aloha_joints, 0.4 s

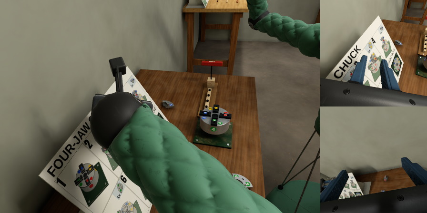R joints 55 76 4 130 -102 82 57, 552 -456 1308, 94 16 -30, 4 -93 -37, 110. L joints 108 51 -95 99 139 -45 118, 830 121 1100, 20 -85 -48, -96 -6 -28, 28. Torso joints 480. Camera 711 543 1416, 6 -79 -61, -100 -2 -8
[1.877, 0.895, -1.654, 1.725, 2.421, -0.792, 2.066, 0.25, 0.959, 1.330, 0.070, 2.277, -1.781, 1.433, 0.999, 1.00, 0.480]

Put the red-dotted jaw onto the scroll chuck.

[1.974, 0.792, -1.758, 1.836, 2.215, -0.776, 2.063, 0.23, 0.964, 1.329, 0.065, 2.277, -1.782, 1.434, 1.000, 1.00, 0.480]
